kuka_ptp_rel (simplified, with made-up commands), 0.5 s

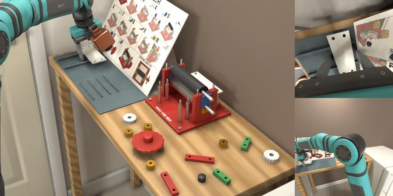R joints -36 13 92 -6 69 134, 675 418 21, 13 -2 -99, 98 -11 13, 74. Base. Camera -31 -902 837, 49 66 -57, 81 -59 0

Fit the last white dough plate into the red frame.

PTP_REL {A1 0.09, A2 -0.18, A3 0.25, A4 0.14, A5 -0.47, A6 -0.09}
GRIP(43.8)
